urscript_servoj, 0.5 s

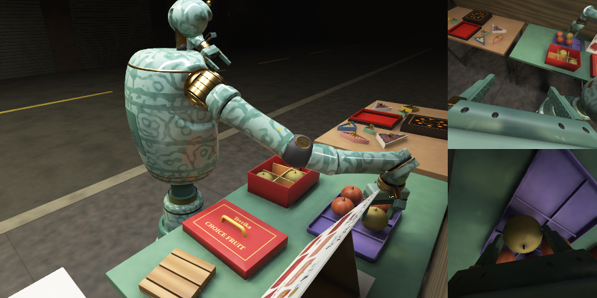R joints 47 52 -29 45 99 -103 -58, 472 -566 61, 5 17 -98, -93 36 1, 81. L joints -2 71 45 122 -100 103 -60, 367 363 418, 51 -58 -63, -82 -56 -13, 110. Torso joints 419. Base. Camera -275 -1036 637, 38 83 -41, 91 -42 -1
servoj([0.8134, 0.9063, -0.4999, 0.7896, 1.7254, -1.7958, -1.0095]) # right
rq_move(66) # right
servoj([-0.0276, 1.2313, 0.7780, 2.1232, -1.7535, 1.7947, -1.0551]) # left
rq_move(0) # left
set_torso([0.419])
set_base([0.000, 0.000, 0.0000])

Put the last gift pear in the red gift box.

servoj([0.8000, 0.9131, -0.4939, 0.8054, 1.7305, -1.7864, -1.0104]) # right
rq_move(87) # right
servoj([-0.0283, 1.2303, 0.7792, 2.1228, -1.7540, 1.7960, -1.0565]) # left
set_base([0.000, 0.000, -0.0001])
